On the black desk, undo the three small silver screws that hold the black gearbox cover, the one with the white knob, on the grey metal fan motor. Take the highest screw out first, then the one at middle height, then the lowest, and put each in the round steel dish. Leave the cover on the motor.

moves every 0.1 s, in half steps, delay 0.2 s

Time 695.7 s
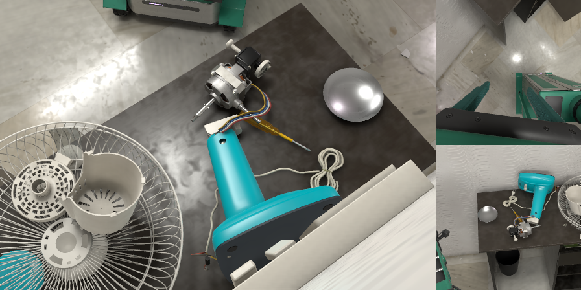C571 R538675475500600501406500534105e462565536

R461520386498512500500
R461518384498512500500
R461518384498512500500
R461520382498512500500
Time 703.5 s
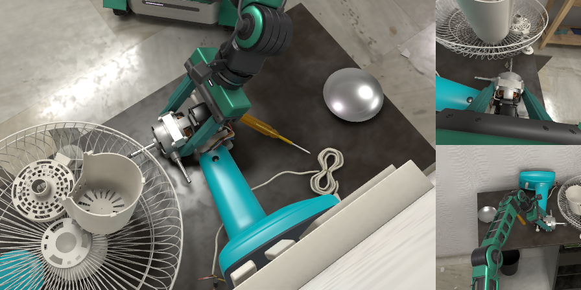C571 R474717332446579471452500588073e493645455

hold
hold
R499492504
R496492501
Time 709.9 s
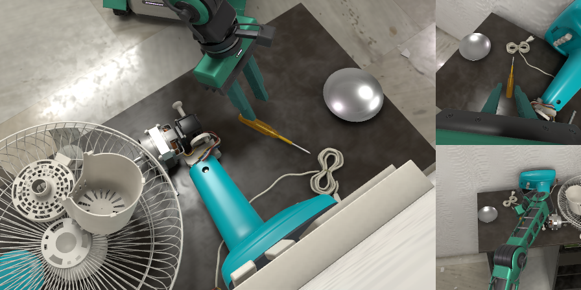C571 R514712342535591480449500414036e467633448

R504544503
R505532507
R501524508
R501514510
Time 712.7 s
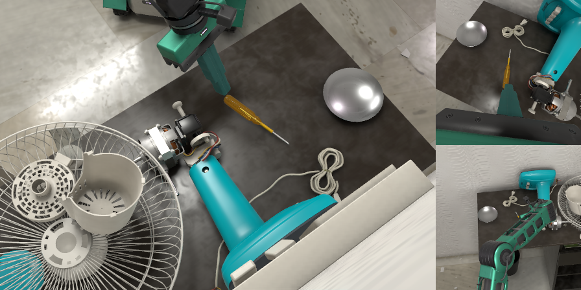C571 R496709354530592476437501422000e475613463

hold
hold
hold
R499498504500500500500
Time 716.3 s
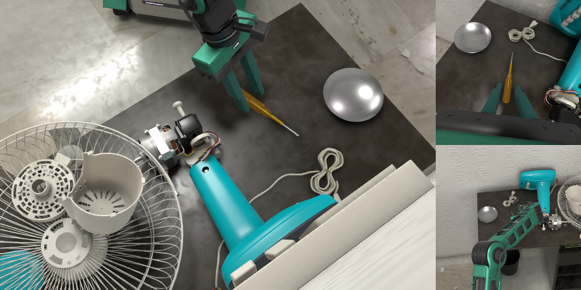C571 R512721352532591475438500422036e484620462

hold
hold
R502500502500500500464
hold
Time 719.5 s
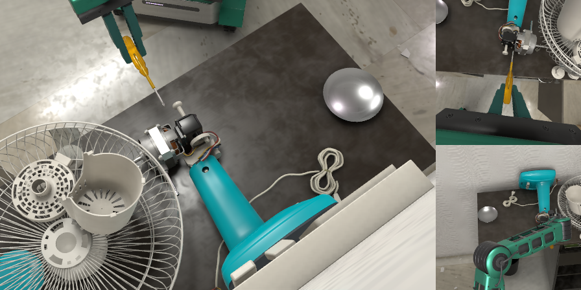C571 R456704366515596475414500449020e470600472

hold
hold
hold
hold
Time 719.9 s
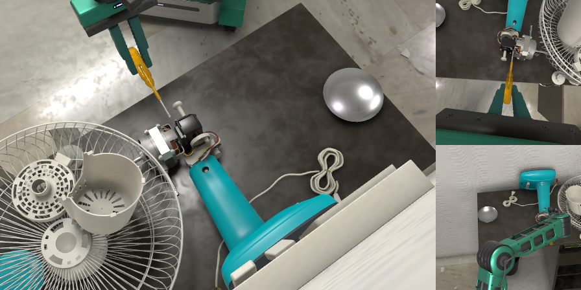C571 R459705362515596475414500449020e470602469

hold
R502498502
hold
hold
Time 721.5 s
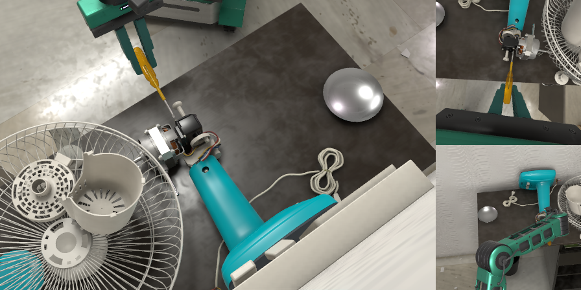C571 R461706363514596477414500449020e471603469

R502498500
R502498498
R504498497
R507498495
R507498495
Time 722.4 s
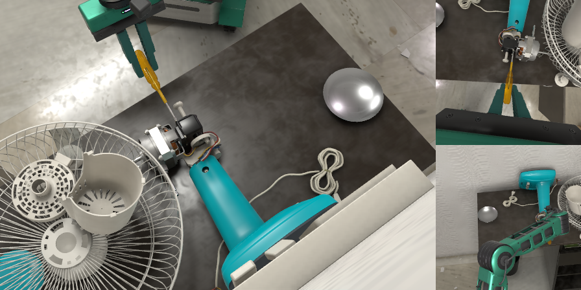C571 R461706361514596477414500449020e470604468

R506498497474496541500e606518536
R505498495471492551500e614520551
R504498497466490556500e616528556
R503498496466490560500e624554553
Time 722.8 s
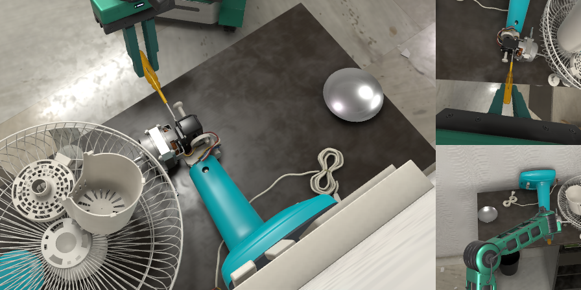C571 R461706361499595468416481449020e484603476

R503498496466490562500
R503496496465488564500
R503496496465488564500
R504494497466490562500
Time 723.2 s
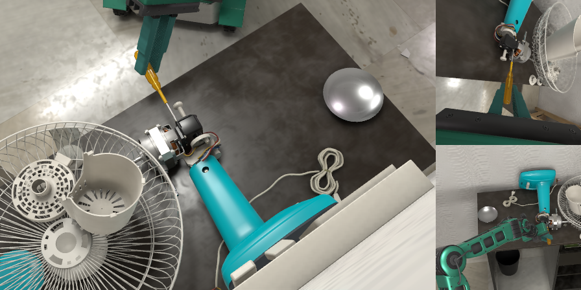C571 R461706361466576445436438454020e511609493

R504494497465490564500
R504494497468490562500
R504494497471490553500e547672498
R504496497478492542500
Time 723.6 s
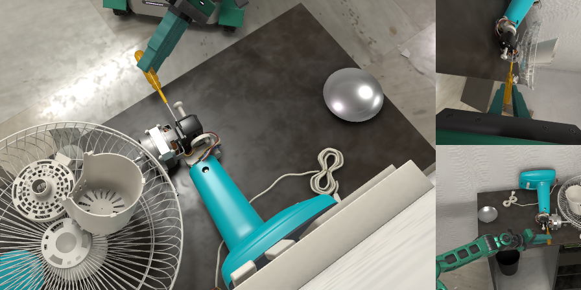C571 R461706361444539427473408471020e536638504

R504496497489494525500
hold
hold
hold
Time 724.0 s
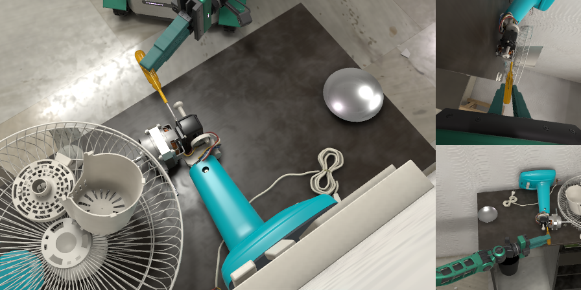C571 R461705360440508421503401487020e544665507

R502498500
R497498504502498498500
R497498504508500489500
R499498504513502478500
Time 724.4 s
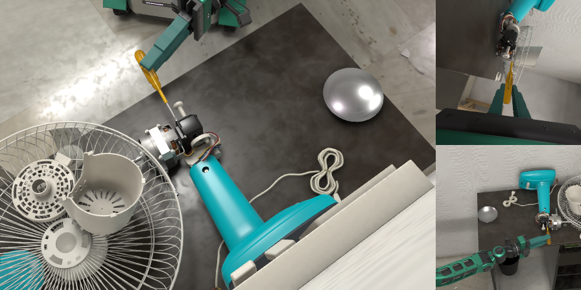C571 R461705360440509421503401487020e544665507

R499498504523506463500
R499500504529508451500
R502500502531508446500
R502498502534508444500
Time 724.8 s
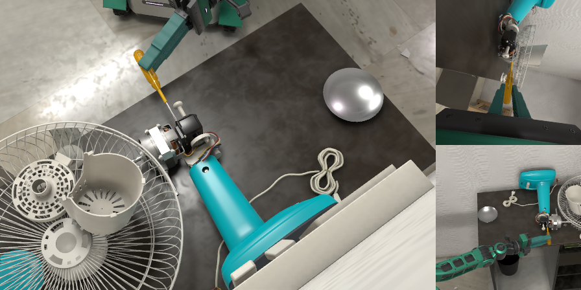C571 R460706361441526423487403478020e540648505

R504498503534508444500e384382430
R504500503532508444500e379410424
R503500504532508444500
R501500504534508444500
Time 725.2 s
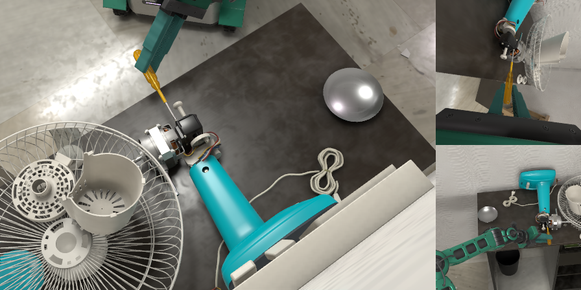C571 R460706361455563437450424459020e520616498

R504498503531508446500
R502498502529508447500e363492403
R501500504529508449500
R501500504526508453500
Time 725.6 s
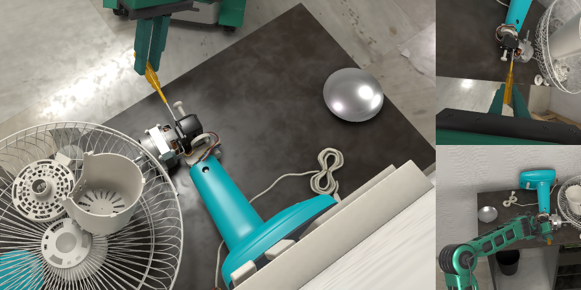C571 R461706361482589457424460449020e493600485

R501500504524508453500
R502500502524508453500
R502502502524506455500
R502502502524506453500
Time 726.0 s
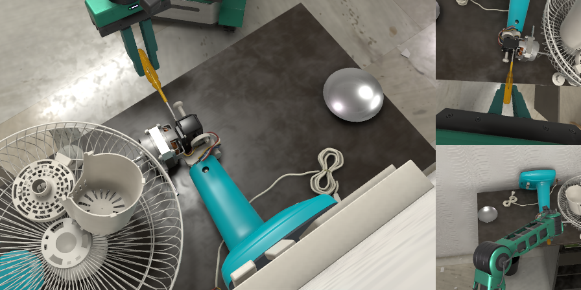C571 R462706362512596476413499450020e467599471

R503502504527508451500
R503502506526508453500
R503502508522506458500
R505504511521506462500
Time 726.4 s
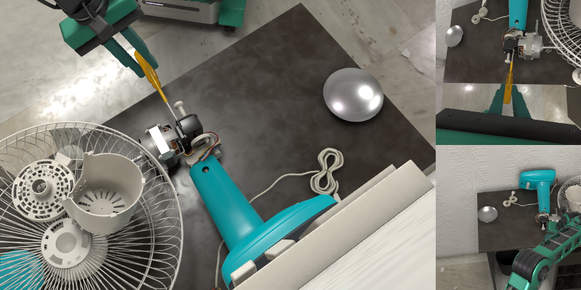C571 R462706362542591493417535457020e436610457

R505504509521506464500
R503504506519506464500
R503502506519506464500e406658476
R503502506519506464500e421642488
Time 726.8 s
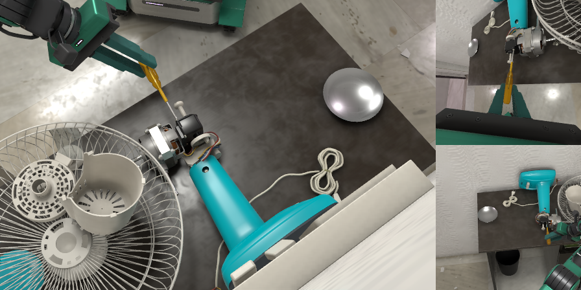C571 R463706362564577504428562469020e411631449

R505500507521508460500
R505498507524508455500
R505496507529510449500
R505496505531510446500
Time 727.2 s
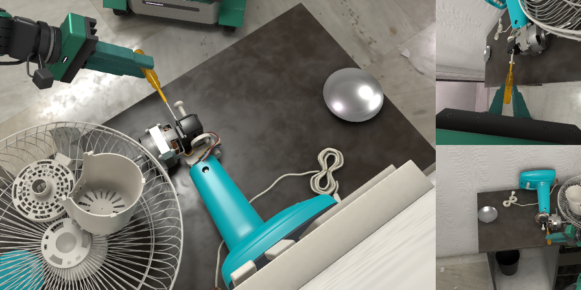C571 R462706362584552512450585484020e391661448

R505496505532510444500
R505496505532510444500
R505496505529510451500
R507498505521508460500
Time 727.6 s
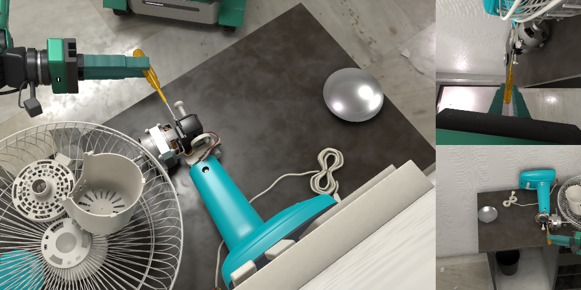C571 R462705362598513514486599508020e384689451

R505496505514504474500
hold
R508496503
R508496499
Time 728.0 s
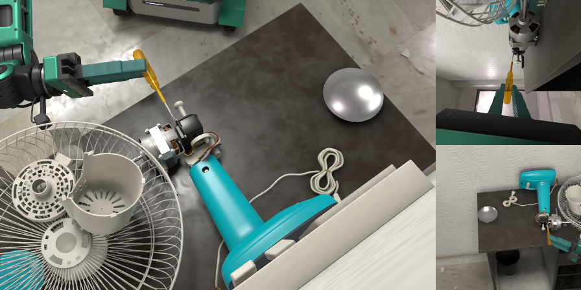C571 R462705362599487509510597522020e383702454

R510496497
hold
hold
hold
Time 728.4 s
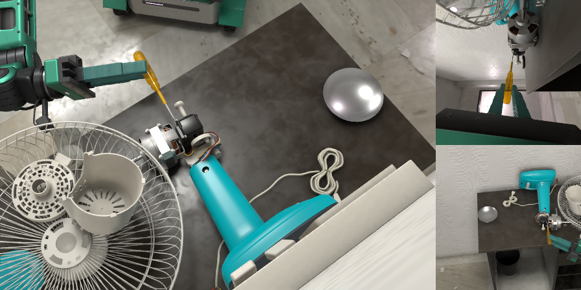C571 R462705361599486509511597522020e385703453

R506496501492498513500
R504498501482494528500
R506498501474492547500e552428458
R508498501466492558500
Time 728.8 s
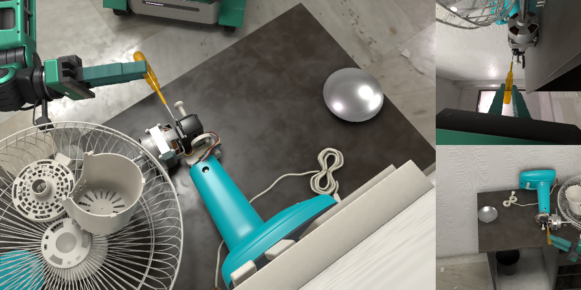C571 R462705361599489510508598520020e385701453

R508496501461492565500
R506496501459490563500e556386473
R506496501464490556500e566414474
R506496501467492548500e572434477
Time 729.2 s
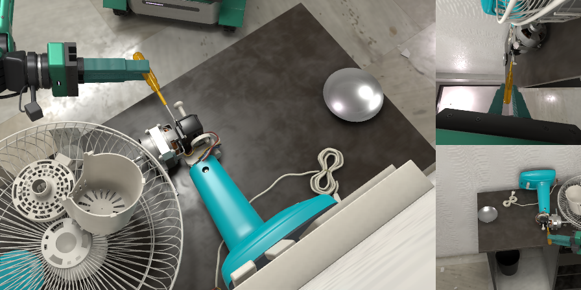C571 R462706361594531515469595499020e389677447

R506496503470494542500e571448479
R508496503477496533500
R507496505483496524500
R507498505485496518500e539478493
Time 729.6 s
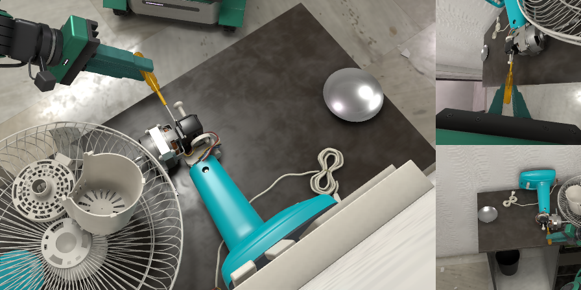C571 R462707361575565510438575477020e401655445

R513500510487494519500e544454500
R513500510485496518500e556438505
R509500507485496518500e564442506
R505498505483498522500
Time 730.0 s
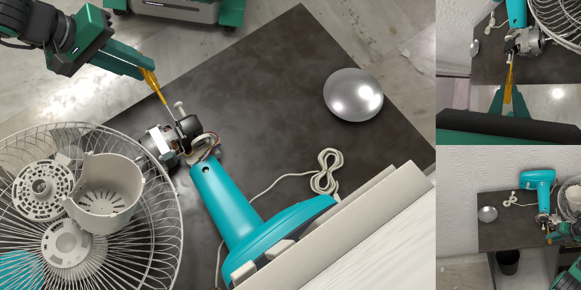C571 R462706361563577506428562468020e411644445

R504496501480498528500
R503494496477496533500e602438524
R501492494475496533500e599442529
R501494494473496537500e608446538
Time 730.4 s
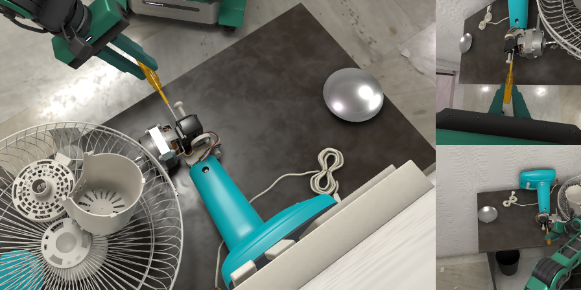C571 R462707361550586499420546461020e430623450

R501494494470494542500e624448551
R503492494468494546500e632456558
R505492495467492548500e627470561
R505492495465490550500e621482560
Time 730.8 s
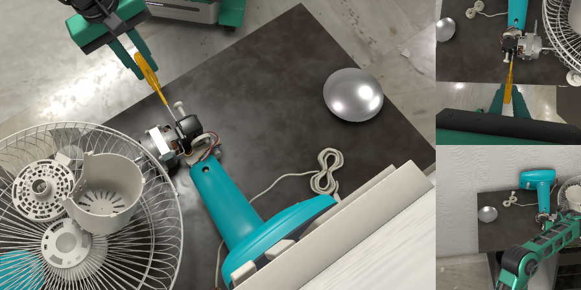C571 R462707361521596484413511452020e462603466

R504492497465488554500e615496560
R504492497462488558500e614512555
R504492497459486563500e628538551
R504492497459486567500
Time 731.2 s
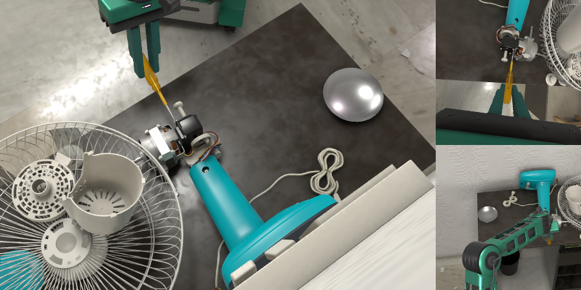C571 R461707361487592463420468449020e487598483

R503490496459488567500
R504490497459488567500
R503490496459488565500
R504490497461488563500
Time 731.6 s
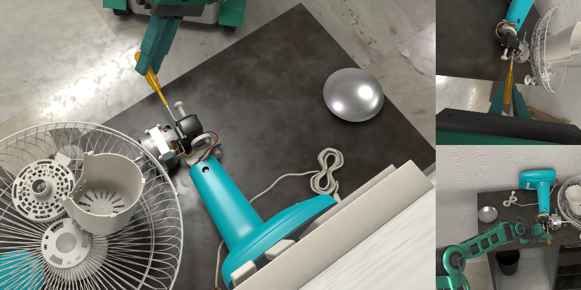C571 R461707360454563438451424459020e517613496

R504490497464488560500e587678497
R506492499471490549500e558660488
R506494499479492536500e532628484
R504492499487496519500
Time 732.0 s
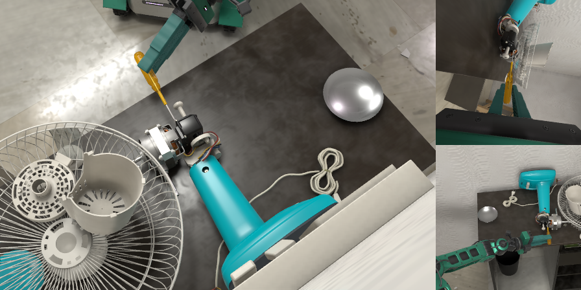C571 R461706360440521423492402480020e536644501

hold
hold
R501496504
R497496510502500498500
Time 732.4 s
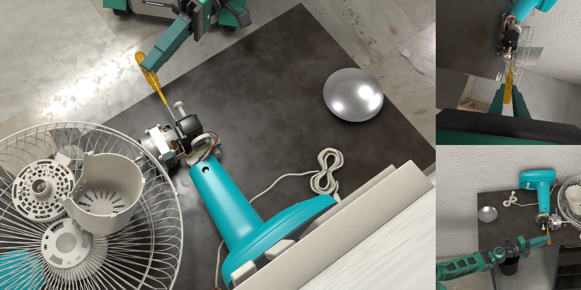C571 R461706360440509421504401486020e539652501

R494494511508502489500
R495492507514504474500
R497494504522506458500
R499498504529508447500
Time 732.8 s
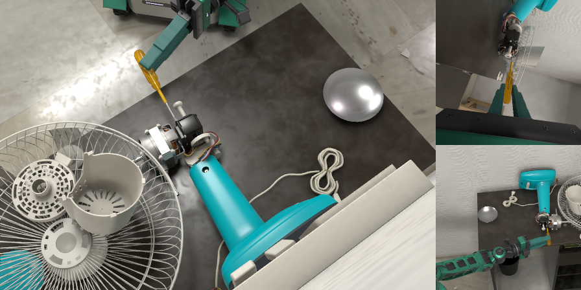C571 R460706362440515421498402483020e536642501

R501498504534510442500
R504498503536510438500
R504500503537508436500
R503498504537508436500
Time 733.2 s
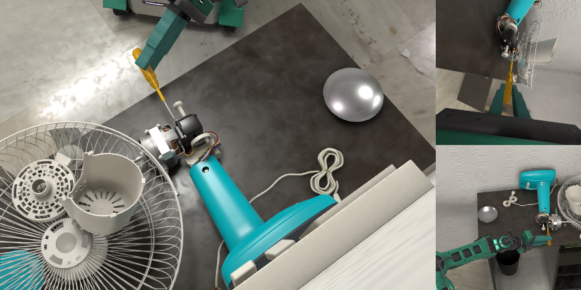C571 R460706362446547430466412467020e522619498

R503498504536508438500
R502496502534508440500e366478416
R502496502532508444500e375500411
R503498504531506448500
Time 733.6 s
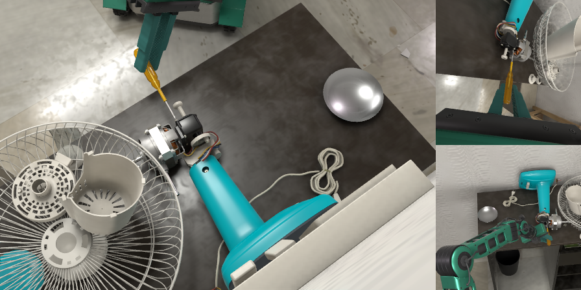C571 R461707362471582451431447452020e494597489

R499500504529506449500
R499500504527508451500
R501500504526508453500
R499502504529506451500
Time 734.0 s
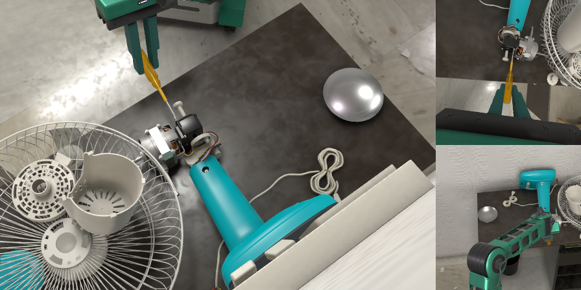C571 R461706362503596471415487449020e469594477

R501502504529506451500
R497502506529508451500
R501502506527508451500
R501504506527508451500
